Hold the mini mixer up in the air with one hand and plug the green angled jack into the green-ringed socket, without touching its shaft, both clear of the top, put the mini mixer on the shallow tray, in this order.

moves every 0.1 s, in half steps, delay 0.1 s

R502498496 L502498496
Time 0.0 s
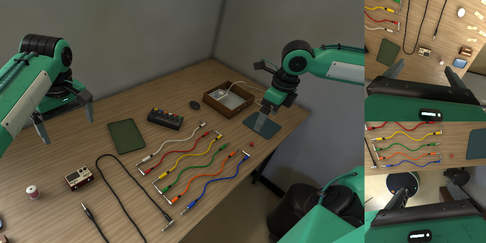C542 R584615379500600500565500576110e670556345 L442619354501600500435500424110e442576261

hold
R501502498
R501508503499498502500 L499498497
R500516504497494503500e506530522
R499522508496492505500e507542529
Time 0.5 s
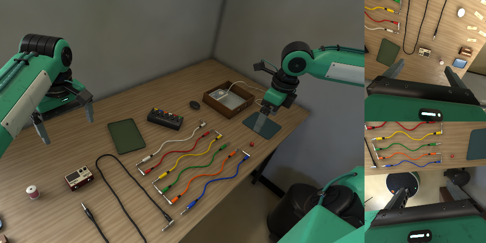C542 R584617379499600499564501576110e671557345 L442619354501600500435500424110e442576261

R500530511496490505500e508548532
R498536510495488507500e507558535
R492542510495486507500e505564539
R485550509493484506500e498572547
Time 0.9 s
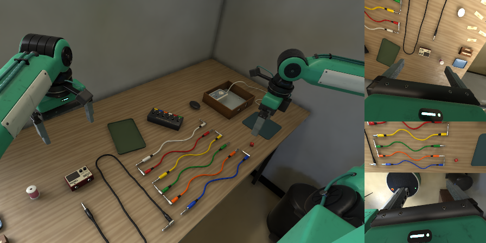C542 R583625382495600495558507581110e673568351 L442619354501600500435500424110e442576261

R479554509493482506500e494580552
R471560507492478508500e486588555
R462564503494474508500e476592557
R453566498495470507500e466596560
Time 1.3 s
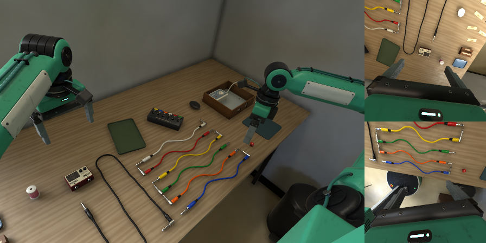C542 R578637384491599488544515589110e672584361 L442619354501600500435500424110e442576261

R442568493495466507500e455592561
R434566487498464506500
R427562483500464506500e434590559
R421558476500462504500e422580556
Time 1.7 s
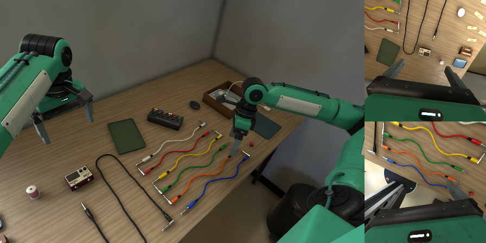C542 R564652383491598482518519596110e662604374 L442619354501600500435500424110e442576261

R417552472503458503500e415568553
R412546467505458504500e404564549
R412540461506458502500e402554543
R416534458507458503500e400544536 L502498496
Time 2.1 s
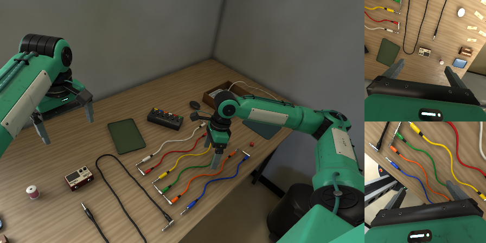C542 R546664377494598481487518598110e644620385 L442619354501600500435500424110e442576261

R418528457510458502500e398534531
R423522457510460502500e400526526
R427516456512462503500e403516520
R436512460513466501500e411512515
